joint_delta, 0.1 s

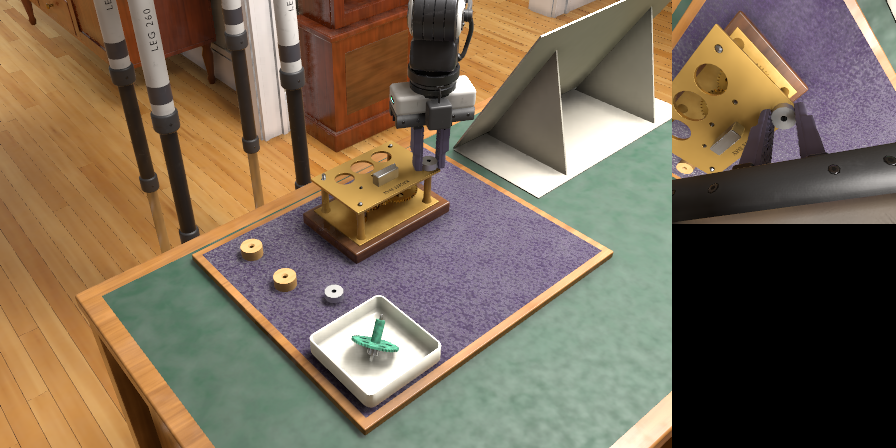R joints -51 92 88 98 88 92 158, 765 19 111, 0 0 -100, 42 91 0, 23. Torso joints 607. Base. Camera 1427 -561 697, -66 41 -63, 56 83 -4

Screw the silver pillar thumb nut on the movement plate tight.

R501500500501500500495515 B500500500
